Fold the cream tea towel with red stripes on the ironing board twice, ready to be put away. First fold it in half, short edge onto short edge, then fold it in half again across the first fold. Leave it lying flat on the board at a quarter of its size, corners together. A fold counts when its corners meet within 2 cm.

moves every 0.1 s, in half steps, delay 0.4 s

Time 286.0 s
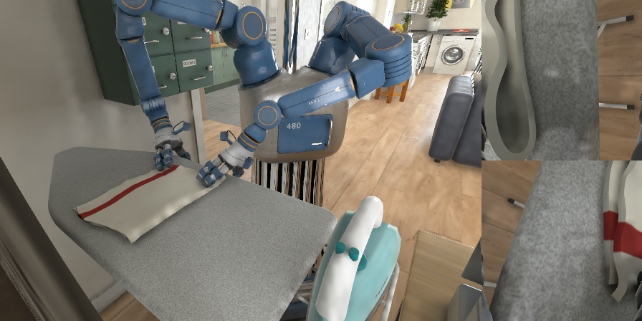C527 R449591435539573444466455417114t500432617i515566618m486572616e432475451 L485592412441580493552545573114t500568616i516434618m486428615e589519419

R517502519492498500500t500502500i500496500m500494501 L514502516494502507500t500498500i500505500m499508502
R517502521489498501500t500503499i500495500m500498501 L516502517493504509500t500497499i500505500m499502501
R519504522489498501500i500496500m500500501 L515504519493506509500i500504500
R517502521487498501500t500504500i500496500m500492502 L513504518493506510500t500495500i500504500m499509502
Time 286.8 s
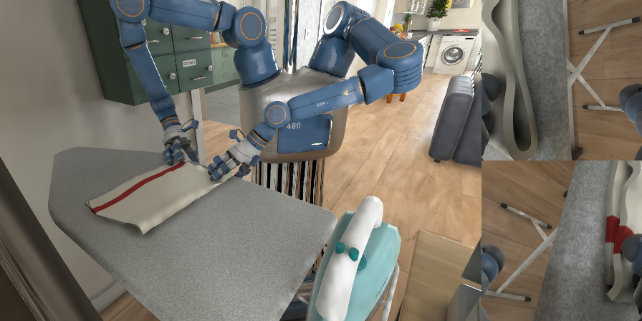C527 R455592442539567437468446422092t500446616i515552617m485569617e428481457 L490592418434574490551554567092t500554616i515447618m485431616e599526422

R513506518480496503500t500502500i500499500m500494501 L514506516490508514500t500496500i500503500m500503501
R512506516483498501500t500510500i500492500m500496502 L513508514490508514500t500488500i500510500m500507502
R510504515485498502500t500499500i500501500m500497500 L511506512490506512500t500496500i500503500m500504501
R509504513487496502500t500497500i500502500 L510506509491506510500t500504500i500497500m500510500
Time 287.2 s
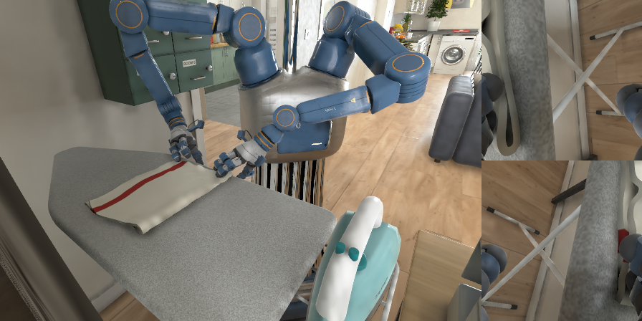C527 R458593446540559430470436429086t500447616i515551617m485560617e424489463 L493593421426567488548564560086t500553616i515448618m485439617e607533426

R506504508 L507504506i500495500m500511499
Rt500500499i500500499m500501500 Lm500511499
Rt500499500i500501500m500498500 Lm500511500
Lm500511500
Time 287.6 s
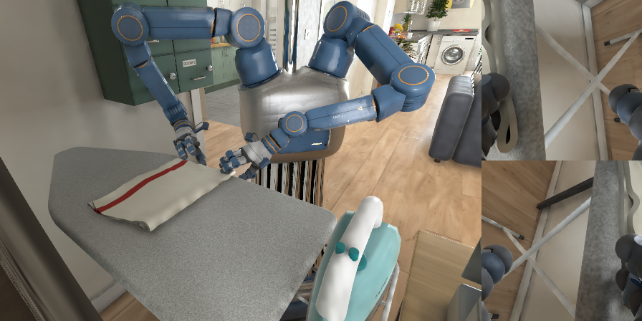C527 R461594450540550424472427437079t500451616i515549618m485554618e422495468 L495594424420558487545573552077t500546616i515453618m485440618e613540431

R499498502 Lm499512500
R501482502505500495500 L500486500m499512500
R501462502515500492500 L496468499505498497500m499512500
R501448498522500488500 L483464487509494492500m499510500
R498442491528500483500 L468470474510492486500m500503501e449440459
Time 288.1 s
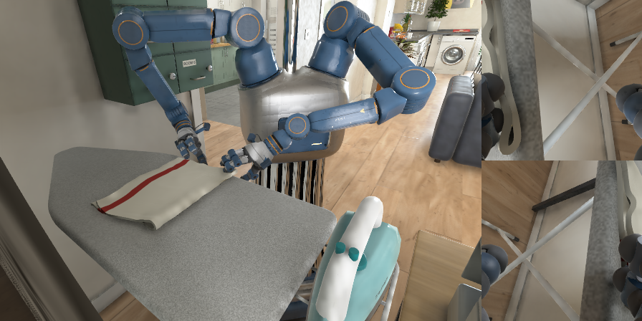C527 R461594450541549423473426438082t500447616i515551617m485552618e422496468 L496594424419557487544575550083t500553616i515449618m485444616e614540432

R493442479531500480500 L461486468511492484500m500496501
R486446467533500480500 L463504469510492486500m500493501
R482450453533500480500 L479520479507496491500
R479456442533500478500 L494530492
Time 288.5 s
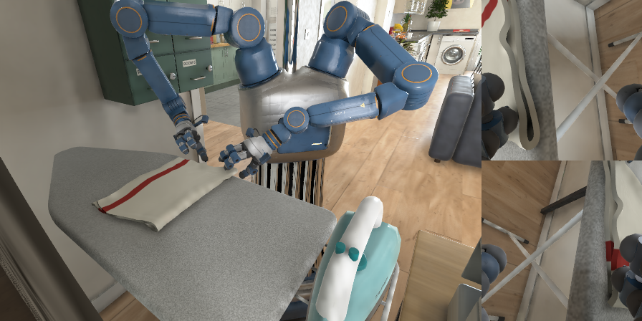C527 R461586450545555430468436430082t500447616i515552618m485552618e426481463 L493589423421560487546571554078t500553616i515449618m484455617e608532426

R474464430531500478500 L503526503499500502500
R469472420531502478500 L510512509497500503500
R471482427526502480500 L512508510497502503500m499502500
R478488444521502485500 L512506510499502504500m499505500
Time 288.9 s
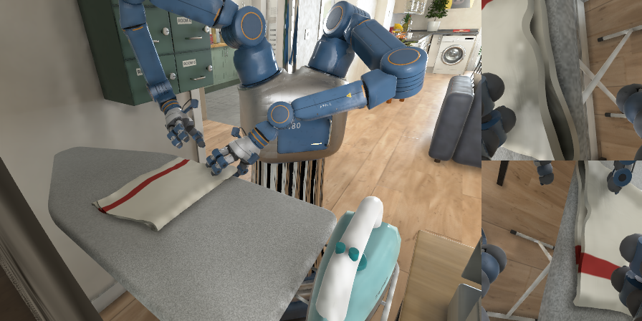C527 R458574442553564444460461417082t500447616i515552618m485552618e437463453 L487591417427568488549563560081t500553616i515449618m485450618e599528423

R482492453518504488500 L514504510499502504500m499507501
R482492453515502490500 L513504512497502503500m498509501
R477492442518502487500 L517504513495504505500m498510501
R471494425524504482500 L521506514494504507500
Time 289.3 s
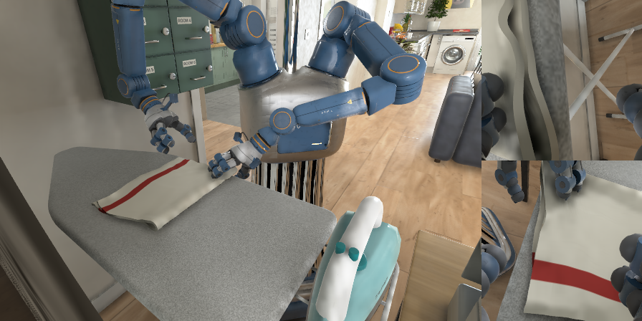C527 R452569426563566458456486411082t500447616i515552618m485552618e444460445 L489593418425565488548566558084t500553616i515449618m486443617e603532425

R470496423526504480500 L523508515495504509500m499511500
R472498430526504482500 L522506517496504507500m498511500
R478500444521504485500 L519504514496504505500m498512500
R483502458516502488500 L513504512497502503500m498513500
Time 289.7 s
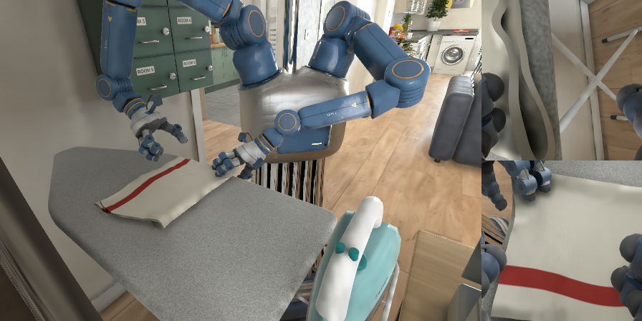C527 R448567414568565467454503411082t500447616i515552618m485552618e447465437 L492594420423562487547570555084t500553616i515449618m485444617e608536428

R490502476509502492500
L505504505500500500500m499513500
R500500500 Lm499514500
L503504503
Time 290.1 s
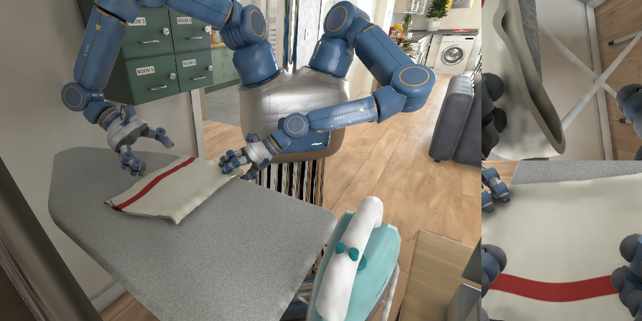C527 R442567400576561477454525415082t500447616i515552618m485552618e447476431 L496594423419557487544574551083t500553616i515449618m485445617e613539431

Lm499515500
hold
R502500501 L504504501m499515500
R503500503 L506504500
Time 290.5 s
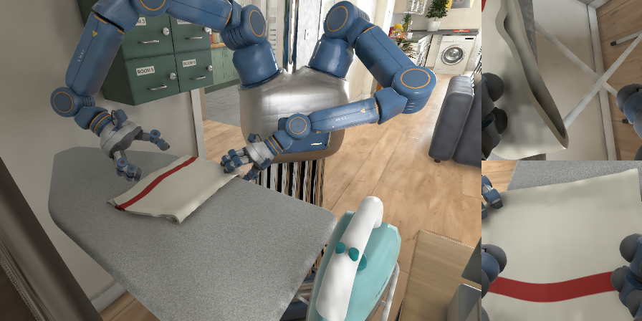C527 R442567398577560478454528416082t500447616i515552618m485552618e447477431 L496594424419557487544575550083t500553616i515449618m484446617e614540432

R507502504 L509504496m499516500
R511506505 L514504494
R515508506 L520506489
R518508509 L523506486
R518508509 L523506484m495514500
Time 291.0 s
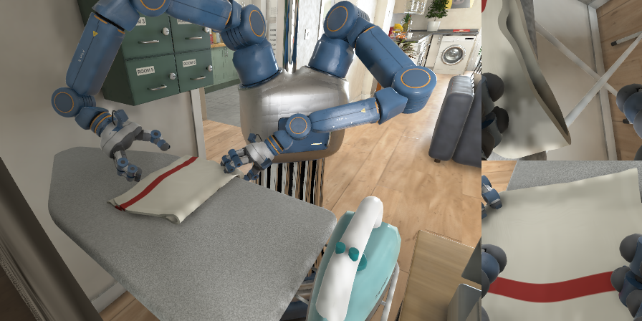C527 R442568398577560478454528416082t500447616i515552618m485552618e447477431 L496594423418556487544575550082t500553616i515449618m485447617e614539431

R518510509 L523506484m493513500
R516510509 L521506483
R516508509 L519506485m491512500e512494501
R513506506 L518508487m490511499e512498503
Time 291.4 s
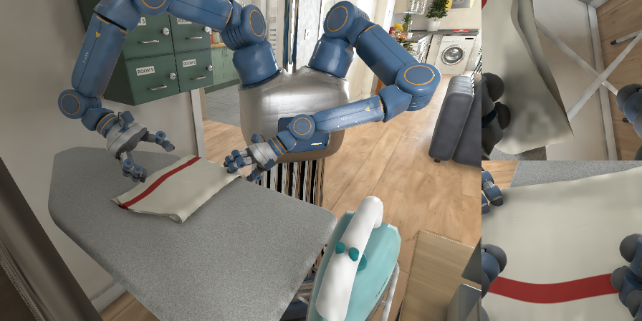C527 R445569400577560478454528415082t500447616i515552618m485552618e448476430 L499594421418556487544575549081t500553616i515449618m489450617e617537431

R510504503 L515508490m489511499e508494500
R506502502 L511508491m489510499e504494499
Lm488510499e502498501
Lm488509499
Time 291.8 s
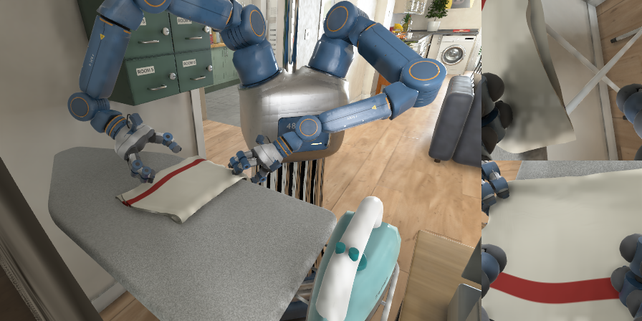C527 R449571402577560478454528416082t500447616i515552618m485552618e448475430 L503594419418556487544575549080t500553616i515449618m489451618e619536431

Lm487509499
hold
L505508495m488508499
R504506501 Lm488508499
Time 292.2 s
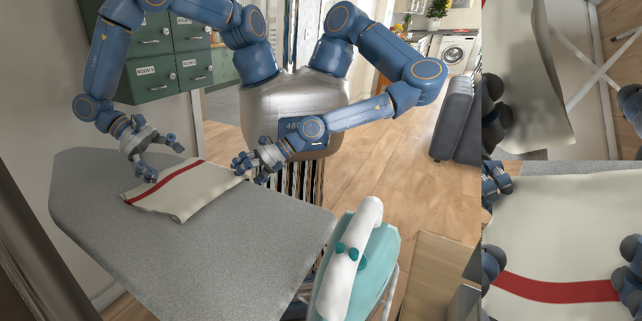C527 R450572402577560478454528415082t500447616i515552618m485552618e449475430 L504594418418556487544575549080t500553616i515449618m487451617e620535431

R510516507 Lm488508499
R514522510
R510522507 Lm489508499
R501518502
R492512498
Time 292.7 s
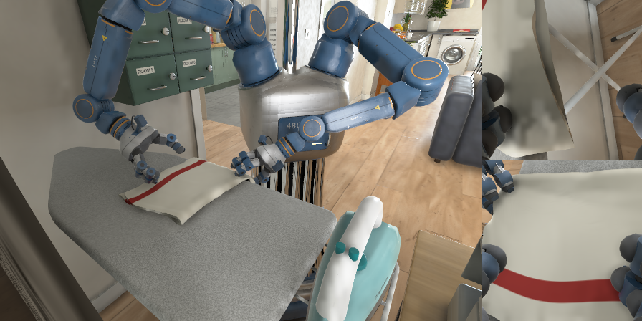C527 R451573403577560478454527415082t500447616i515552618m485552618e449476429 L504594419418556487544575549081t500553616i515449618m485449617e620535431

R485506496
R479502492 Lm491508500
R474500488
R471500485
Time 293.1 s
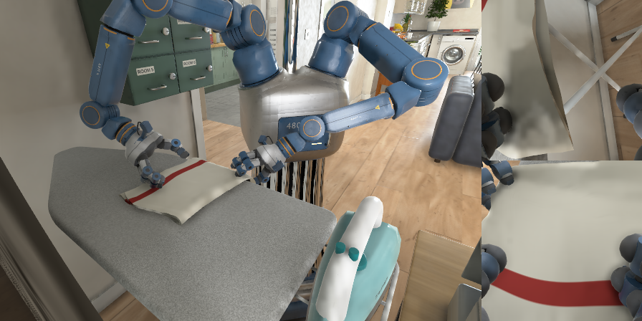C527 R451577404577560478454527415082t500447616i515552618m485552618e448479429 L504594419418556487544575549081t500553616i515449618m484449617e620535431

R471500485 Lm491508500
R472502488 Lm492508500
R472500488
R476500489
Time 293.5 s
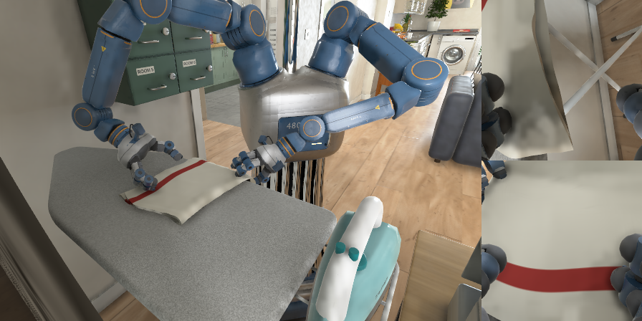C527 R446577402577560478454528415082t500447616i515552618m485552618e447482429 L504594419418556487544575549081t500553616i515449618m484449617e620535431

R482498491 Lm492507500
R487492494
R498482499 Lm493507500
R514468508
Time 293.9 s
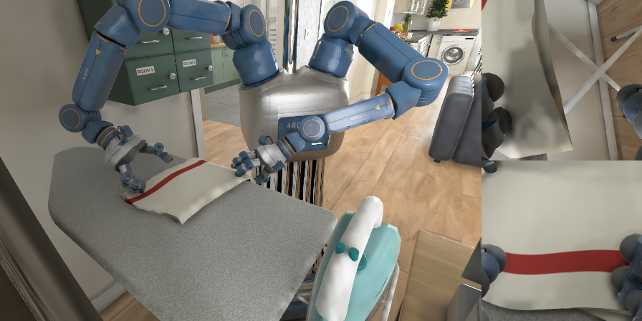C527 R440577399577560478454528415082t500447616i515552618m485551618e445486430 L504594419418556487544575549081t500553616i515449618m484449617e620535431

R532464518
R550468529
R548478528 Lm493507500
R525490515
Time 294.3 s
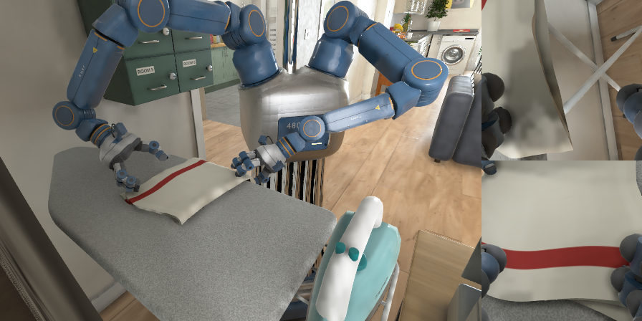C527 R440573399577560478454528416082t500447616i515552618m485551618e446482430 L504594418418556487544575549081t500553616i515449618m484449617e620535432

R505498504e498494506
Re496498505
hold
Lm493507500
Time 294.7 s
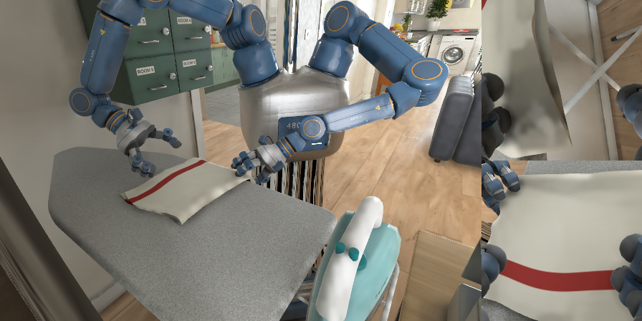C527 R449568405577560478454527416082t500447616i515552618m485551618e449473431 L504594418418556487544575549081t500553616i515449618m484448617e620535431

R505500504497498503500
R512496516490498507500
R522494533482498513500 Lm494507501
R531494551474498518500
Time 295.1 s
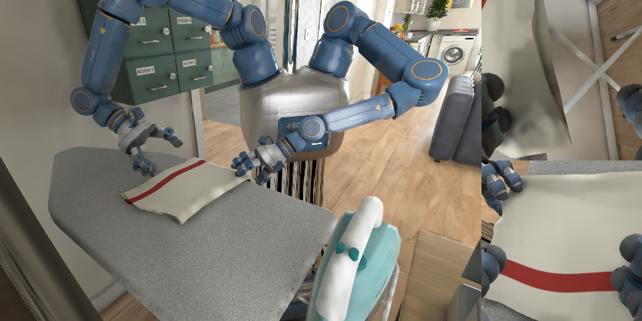C527 R448568405577560478454527416082t500447616i515552618m485551618e448472431 L504594418418556487544575549081t500553616i515449618m484448617e620535431

R540498563471498521500
R546502571471496521500
R549508576474496520500
R549514576472498519500 Lm493507500
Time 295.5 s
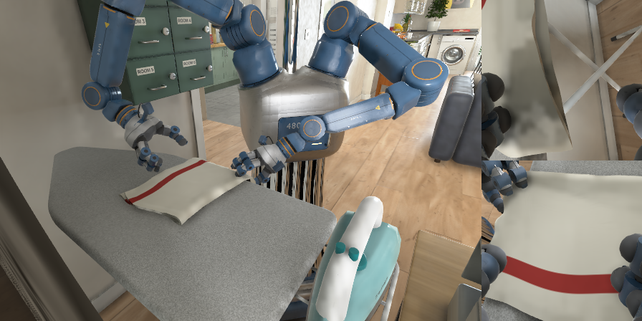C527 R453568412571563471453512412082t500447616i515552618m485551618e449464436 L504594418418556487544575549081t500553616i515449618m485448617e620535432

R546520571471498521500
R542526566471496521500
R538532557471496521500
R529540544469498520500
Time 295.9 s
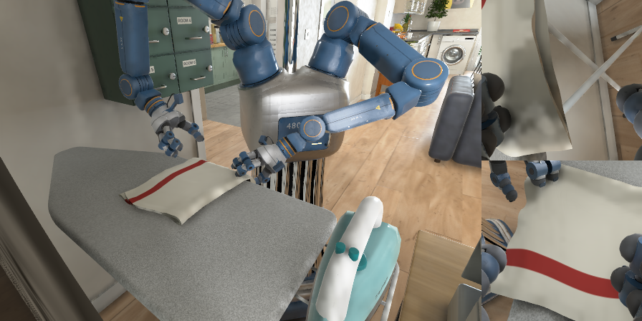C527 R463569428562566457455485412082t500447616i515552618m485551618e445458445 L504594418418556487544575549081t500553616i515449618m485448618e620535432

R520544531470498518500
R511544520470498518500
R504544509470498518500
R498542499469500520500
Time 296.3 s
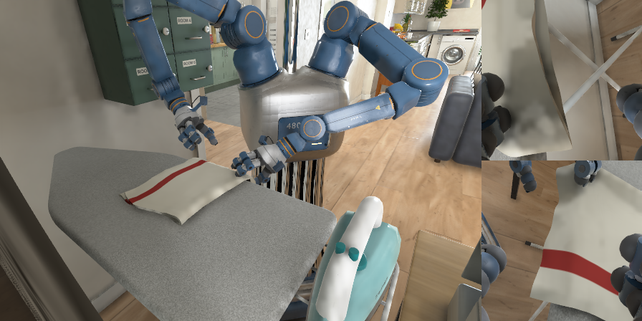C527 R471576441553563443460460418082t500447616i515552618m485551618e436468451 L504594418418556487544575549081t500553616i515449618m485448618e620535432

R495538495472500519500
R495530495475500514500
R497520495483500510500
hold
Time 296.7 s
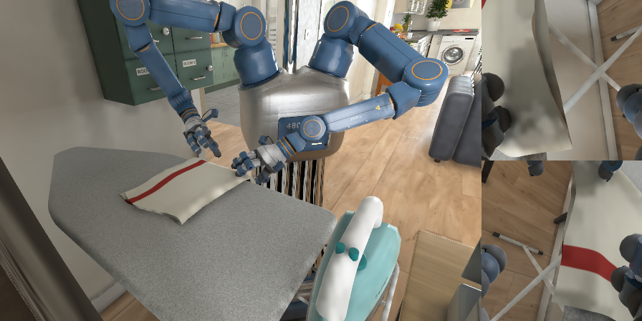C527 R473586443545555430468437430082t500447616i515552618m485551618e427486456 L504594418418556487544575549081t500553616i515449618m485448618e620535432

R499502498 Lm494506500
hold
R501500498500500500500
hold
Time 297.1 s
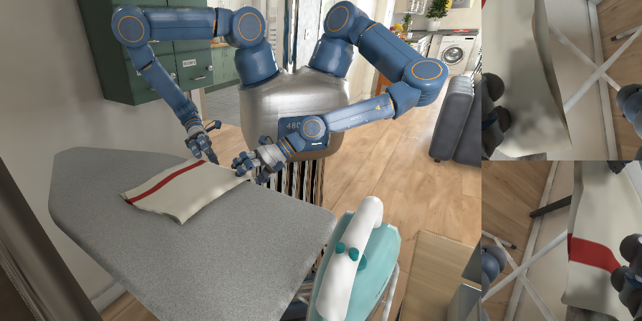C527 R472590443541549423473426439082t500447616i515552618m485551618e425495460 L504594418418556487544575549081t500553616i515449618m485449618e620535432

Lm493507500
R496500493t500505500i500495500m499496500 L501500496t500495500i500504500m498502500
R487498482 L499488496m499501500
R480496469 L494482490i500504500m499500500
R474496461t500505500i500495500m500496500 L488480484t500495500i500505500m500499500
R472496461t500505500i500495500m500496500 L483484479t500495500i500505500m501500500
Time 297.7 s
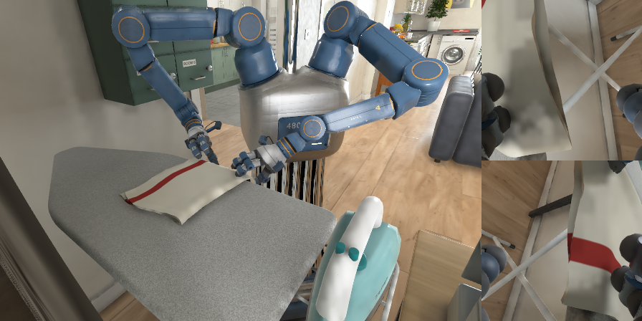C527 R472590442541549423473426439082t500447616i515552618m485551618e425495459 L504594418418556487544575549081t500553616i515449618m485448617e620535431

R476496468t500505500i500495500m500496500 L482490476t500495500i500505500
R487496480t500505500i500495500m500496500 L481494478t500495500i500505500
R496494493t500505500i500495500m500495500 L485494479t500495500i500505500
R501494502t500505500i500495500m500495500 L490494485t500495500i500505500
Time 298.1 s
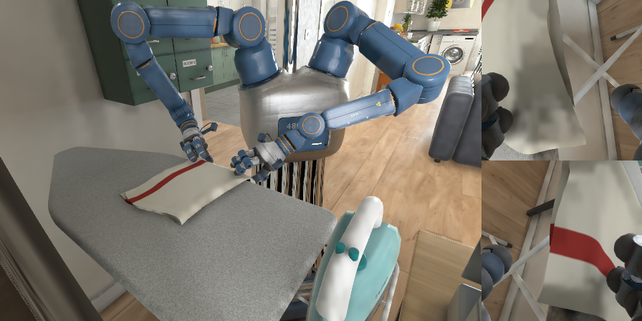C527 R467590435541549423473426439071t500453616i515546618m485547618e427490456 L502590416419557487544574550073t500547616i515454618m484449617e617531428

R503494505t500505500i500495500m500495500 L495494495t500495500i500505500
R503494505t500505500i500495500m500495500 L499496502t500495500i500505500
R503494503t500505500i500495500m500494500 L503494505t500495500i500505500
R503494503t500506500i500495500m500494500 L503494505t500494500i500506500
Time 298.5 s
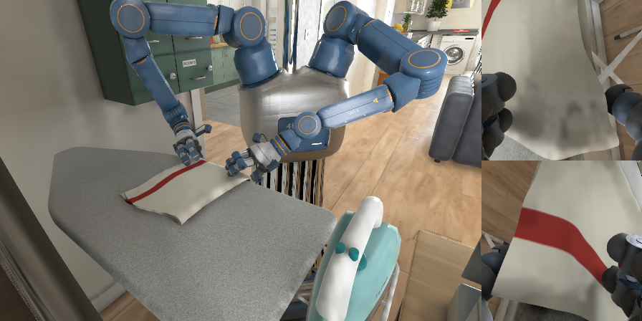C527 R465589431541549423473426439061t500458616i515541618m485543618e427489455 L499589411419557487544574550065t500541616i515459618m485449617e613527425

R503494503t500506500i500495500m500494500 L503494505t500494500i500506500
R503494505t500506500i500495500m500494500 L503496505t500494500i500506500
R503494505t500506500i500495500m500494500 L501496504t500494500i500506500
R503494503t500506500i500494500m500494500 L501494504t500494500i500506500
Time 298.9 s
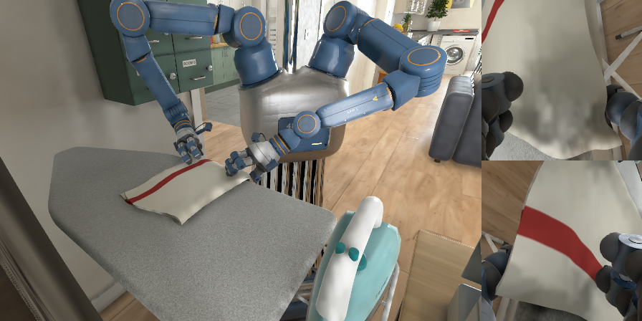C527 R466588432541549423473426439050t500464616i515536618m485537618e427488455 L499588411419557487544574550057t500536616i515464618m485449617e614527426

R503496503t500506500i500494500m500494500 L501494504t500494500i500506500
R503496503t500506500i500494500m500494500 L503494505t500494500i500506500
R503494503t500506500i500494500m500494500 L503494505t500494500i500506500
R503494503t500506500i500494500m500493500 Lt500494499i500506499
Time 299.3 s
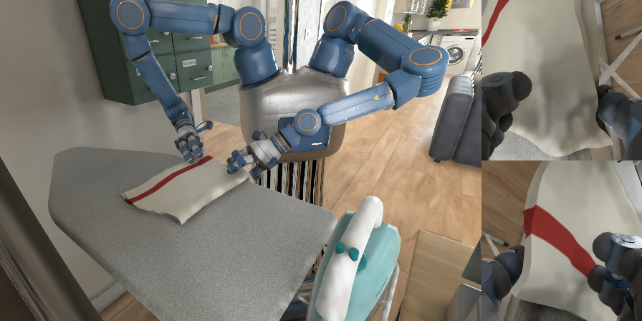C527 R466586433541549423473426439037t500470616i515530618m485531618e427487456 L499587412419557487544574550047t500529616i515471618m485449617e615527426

R503494503t500506499i500494499m500493499 L501496502t500494499i500506499
R503494503t500506499i500494499m500493499 L503494505t500494500i500506500
R503496505t500506500i500494500m500493500 L503494505t500495500i500505500
R503496505t500505500i500495500m500494500 L503494505t500495500i500505500
